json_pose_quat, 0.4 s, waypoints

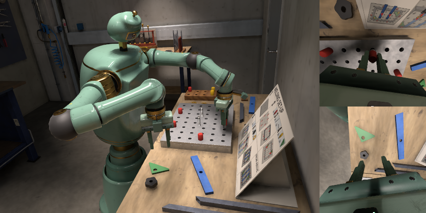R 360 -364 169, 1 0 -100, 93 36 1, 50. L 570 -20 88, 0 1 -100, -25 -97 -1, 23. Base. Camera 625 -1079 674, -30 86 -42, 95 28 -10
{"right": {"position": [0.360, -0.364, 0.169], "rotation": [0.004, 0.568, 0.823, 0.005], "gripper": 0.050}, "left": {"position": [0.570, -0.020, 0.088], "rotation": [0.004, -0.992, 0.125, -0.002], "gripper": 0.023}, "base": [0.000, 0.000, 0.000]}

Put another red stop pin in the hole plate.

{"left": {"position": [0.570, -0.019, 0.087], "rotation": [0.003, -0.992, 0.125, -0.001], "gripper": 0.014}}
